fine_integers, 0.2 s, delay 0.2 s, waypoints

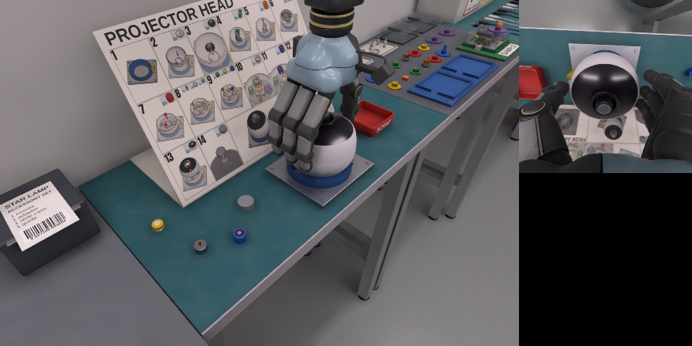R 554 -379 86, 0 0 -100, 15 99 0, 127, tips 0 -78 176, 30 73 178, 0 72 178, -30 72 178. Camera 313 72 439, 49 -57 -66, -78 -62 -4
55381,-37897,8581,-2299,-31312,29,12669,0,-7757,17610,3034,7251,17793,0,7243,17802,-3034,7242,17794

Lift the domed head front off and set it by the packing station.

55383,-37893,8588,-2299,-31312,29,11469,0,-7152,17569,3034,6397,17790,0,6592,17801,-3034,6389,17791
